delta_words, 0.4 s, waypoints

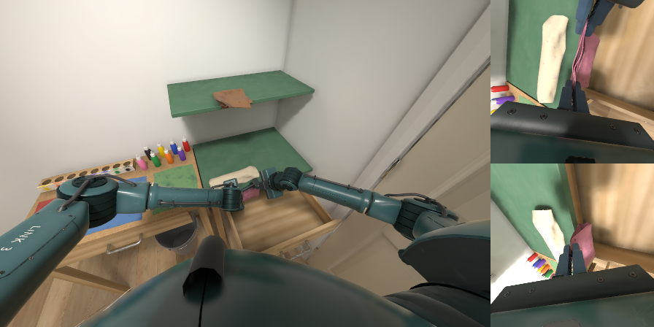R 57 565 429, -43 78 46, 28 60 -75, 4. L -37 564 391, 3 78 63, 28 59 -75, 4. Base. Head -10 45. Camera 1437, 0 71 71, 100 0 0

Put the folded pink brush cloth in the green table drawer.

R down 28 away 1 tipnear 1 tipright 1 open 1 L left 1 down 28 away 1 tipnear 2 tipright 1 close 2 B500500500 E500500
